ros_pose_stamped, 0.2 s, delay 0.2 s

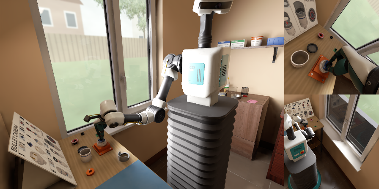R 473 -352 83, 1 -1 -100, 0 -100 1, 3, tips 15 33 124, 16 58 126, 7 45 63, -10 43 56, -22 42 51. Base. Camera 742 326 520, -64 -72 -28, -74 68 -5
pose: {position: {x: 0.4727, y: -0.3517, z: 0.0828}, orientation: {x: 1.000, y: 0.001, z: 0.003, w: 0.003}}
gripper: {position: 0.0035}
thumb: {thumb_x: 0.0145, thumb_y: 0.0327, thumb_z: 0.1244}
index: {index_x: 0.0158, index_y: 0.0577, index_z: 0.1257}
middle: {middle_x: 0.0068, middle_y: 0.0447, middle_z: 0.0632}
ring: {ring_x: -0.0099, ring_y: 0.0431, ring_z: 0.0559}
little: {little_x: -0.0219, little_y: 0.0419, little_z: 0.0511}
base: {forward: 0.0000, left: 0.0000, turn_left: 0.000}

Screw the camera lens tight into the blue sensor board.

pose: {position: {x: 0.4723, y: -0.3522, z: 0.0830}, orientation: {x: 1.000, y: 0.025, z: -0.001, w: 0.003}}
gripper: {position: 0.0000}
thumb: {thumb_x: 0.0151, thumb_y: 0.0347, thumb_z: 0.1239}
index: {index_x: 0.0163, index_y: 0.0558, index_z: 0.1252}
middle: {middle_x: 0.0067, middle_y: 0.0442, middle_z: 0.0634}
ring: {ring_x: -0.0101, ring_y: 0.0425, ring_z: 0.0561}
little: {little_x: -0.0212, little_y: 0.0413, little_z: 0.0512}
base: {forward: -0.0001, left: -0.0001, turn_left: 0.000}
